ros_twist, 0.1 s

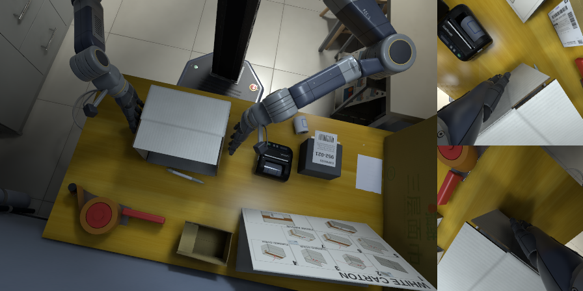R 523 -66 887, -9 91 -41, 13 -40 -91, 29, tips 56 104 74, 27 143 97, 4 153 102, -18 145 97, -40 123 85. L 498 109 888, 16 -90 -41, -2 -42 91, 29, tips 56 -104 74, 27 -143 97, 5 -153 102, -18 -145 97, -40 -123 85. Base. Camera 772 162 1645, -30 -3 -95, -34 94 7

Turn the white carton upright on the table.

right_twist: {linear: {x: 0.033, y: 0.001, z: 0.006}, angular: {x: -0.11, y: 0.62, z: 0.00}}
right_gripper: {position: 0.030}
right_thumb: {thumb_x: 0.000, thumb_y: 0.000, thumb_z: 0.000}
right_index: {index_x: 0.000, index_y: 0.000, index_z: 0.000}
right_middle: {middle_x: 0.000, middle_y: 0.000, middle_z: 0.000}
right_ring: {ring_x: 0.000, ring_y: 0.000, ring_z: 0.000}
right_little: {little_x: 0.000, little_y: 0.000, little_z: 0.000}
left_twist: {linear: {x: 0.030, y: 0.006, z: 0.006}, angular: {x: -0.07, y: 0.67, z: 0.00}}
left_gripper: {position: 0.029}
left_thumb: {thumb_x: 0.000, thumb_y: 0.000, thumb_z: 0.000}
left_index: {index_x: 0.000, index_y: 0.000, index_z: 0.000}
left_middle: {middle_x: 0.000, middle_y: 0.000, middle_z: 0.000}
left_ring: {ring_x: 0.000, ring_y: 0.000, ring_z: 0.000}
left_little: {little_x: 0.000, little_y: 0.000, little_z: 0.000}
cmd_vel: {linear: {x: 0.000, y: 0.000}, angular: {z: 0.00}}
